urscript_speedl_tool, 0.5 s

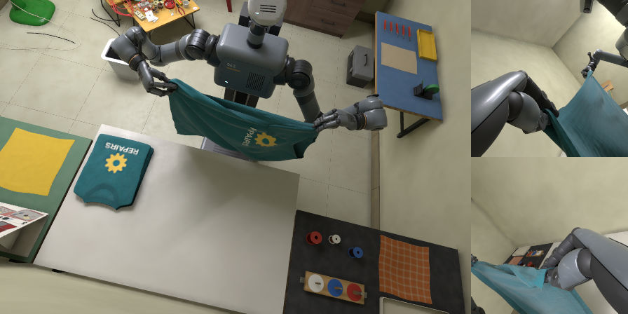R -132 836 621, 93 37 -5, -5 0 -100, 0, tips 14 41 123, 24 49 125, 6 52 125, -13 48 121. L 425 833 500, -76 64 -8, 64 77 5, 0, tips 9 -44 122, 23 -46 124, 6 -57 128, -13 -47 121. Base. Camera 1324, 12 92 38, 99 -13 0

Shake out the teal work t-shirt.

speedl(in_tool([-0.089, 0.000, 0.034, 0.00, 0.00, 0.00]), a=5) # right
rq_move(255) # right
set_thumb([0.000, 0.000, 0.000]) # right
set_index([0.000, 0.000, 0.000]) # right
set_middle([0.000, 0.000, 0.000]) # right
set_ring([0.000, 0.000, 0.000]) # right
speedl(in_tool([0.002, 0.074, 0.062, 0.00, 0.00, 0.00]), a=5) # left
rq_move(255) # left
set_thumb([0.000, 0.000, 0.000]) # left
set_index([0.000, 0.000, 0.000]) # left
set_middle([0.000, 0.000, 0.000]) # left
set_ring([0.000, 0.000, 0.000]) # left
set_base([0.000, 0.000, 0.000])
